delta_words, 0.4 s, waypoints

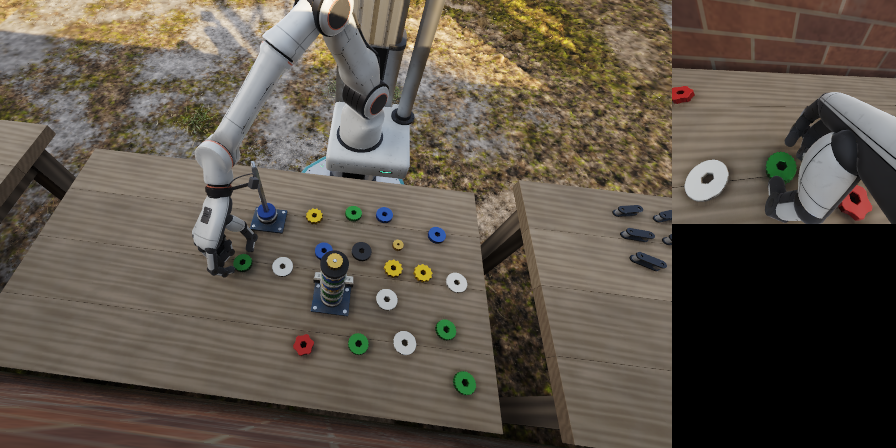R -230 825 344, 36 90 -23, -55 0 -84, 33, tips 22 28 161, 22 104 162, 9 62 105, -14 57 93, -30 56 84. Base. Camera 853, 3 87 49, 100 -4 0

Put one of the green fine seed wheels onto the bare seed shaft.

R down 22 close 1t500500500i500500500m500500500r500500500l501500500 B500500500
